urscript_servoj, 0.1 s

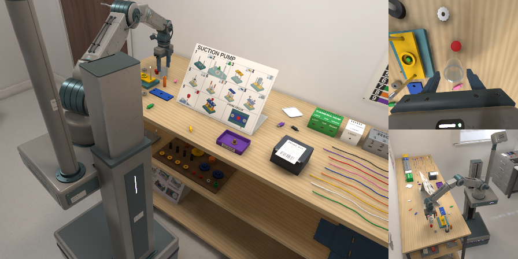R joints 66 54 -5 64 5 63 -77, 297 -609 67, 0 2 -100, 10 -100 -2, 65. Torso joints 503. Base. Camera -739 370 751, 49 -62 -62, -75 -66 7
servoj([1.1581, 0.9505, -0.0828, 1.1173, 0.0787, 1.0929, -1.3418])
rq_move(104)
set_torso([0.503])
set_base([0.000, 0.000, 0.0000])

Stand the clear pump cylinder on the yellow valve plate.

servoj([1.1568, 0.9721, -0.0809, 1.1262, 0.0796, 1.0603, -1.3404])
set_base([0.000, 0.000, -0.0004])
